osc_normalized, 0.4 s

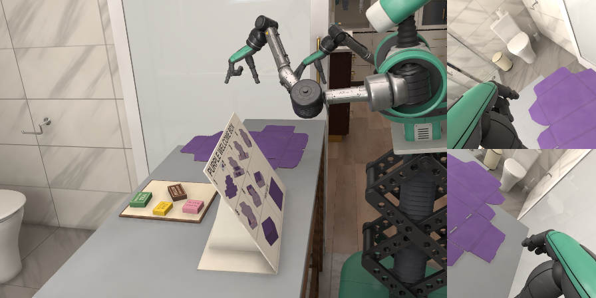R 394 -303 204, 0 0 -100, 100 0 0, 96, tips 15 -12 123, 21 106 124, 4 106 125, -13 107 122, -28 104 102. L 603 38 291, 0 0 -100, -100 0 0, 72, tips 15 12 123, 16 -105 124, 6 -44 75, -10 -40 67, -22 -38 62. Base. Camera 170 1505 645, 31 -87 -38, -95 -31 -8

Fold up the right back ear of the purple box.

[0.000, 0.000, 0.000, 0.000, 0.000, 0.000, -0.63, 0.000, 0.000, 0.000, -0.029, 0.000, 0.000, 0.009, -0.342, -0.182, 0.006, -0.324, -0.118, 0.025, -0.251, 0.004, 0.000, 0.000, 0.000, 0.000, 0.000, 0.000, -0.49, 0.000, 0.000, 0.000, 0.000, 0.000, 0.000, 0.000, 0.000, 0.000, 0.000, 0.000, 0.000, 0.002, -0.005, -0.021, 0.000, 0.000, 0.000]
